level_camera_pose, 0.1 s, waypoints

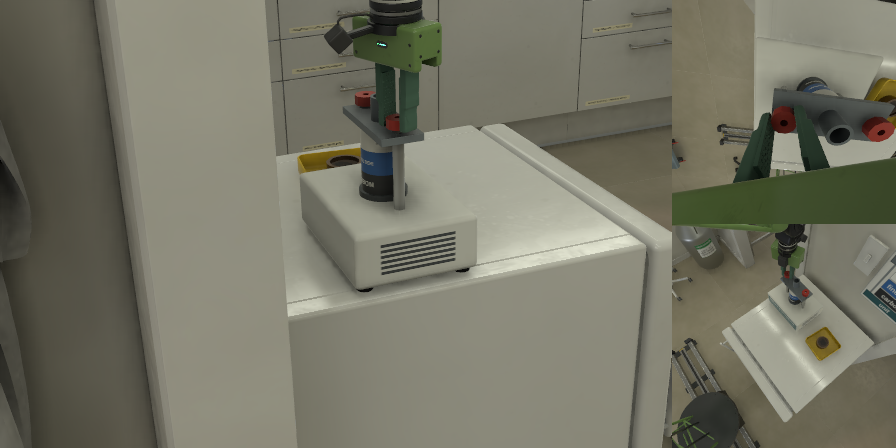R 59 435 1225, 0 100 0, -66 0 75, 27. Base. Camera 627, -2 42 91, 100 4 0
R515609556500600500434500575027 B500500500

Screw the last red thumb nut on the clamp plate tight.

R515608556500600500434500575037
